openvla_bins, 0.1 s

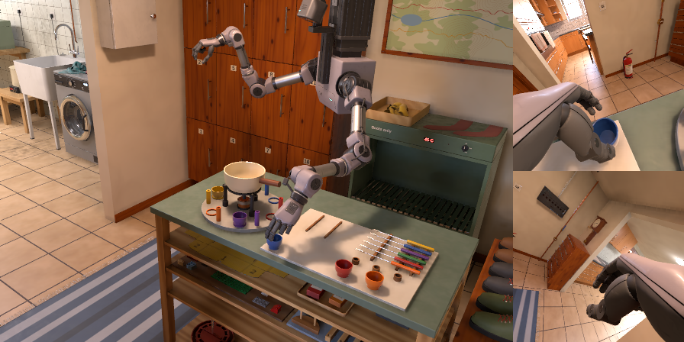R -300 -592 2357, -47 84 27, -82 -31 -48, 30, tips 15 25 125, 22 69 125, 5 70 125, -11 40 66, -27 38 59. L 67 219 1610, -30 80 53, 51 -34 79, 65, tips 15 -7 124, 24 -87 126, 5 -87 125, -11 -40 66, -27 -38 59. Base. Camera 931, 3 -91 -41

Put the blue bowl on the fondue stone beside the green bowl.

128 128 128 128 128 128 79 128 128 128 128 128 128 128 128 128 128 128 128 128 128 128 128 133 130 128 128 128 166 128 126 128 128 128 128 128 130 128 128 128 128 128 128 128 128 128 128
